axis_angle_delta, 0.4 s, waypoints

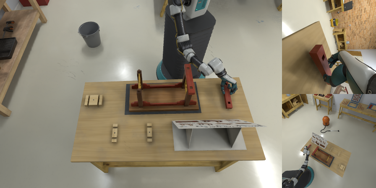R 702 -116 32, 56 -25 -79, 42 91 0, 29, tips 15 24 124, 24 69 125, 7 67 125, -10 41 57, -21 38 54. Base. Camera 1125 -850 1156, -50 15 -85, 38 92 -6

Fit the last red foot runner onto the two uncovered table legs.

position: 1.0 0.1 9.5; rotation: -0.68 -0.49 -0.55 0.1; gripper: 1.4; thumb: 0.3 2.2 -0.7; index: -0.2 -1.3 -0.3; middle: 0.0 -0.7 -0.2; ring: 0.0 0.0 0.0; little: 0.0 0.0 0.1
base: 0.0 0.0 0.0
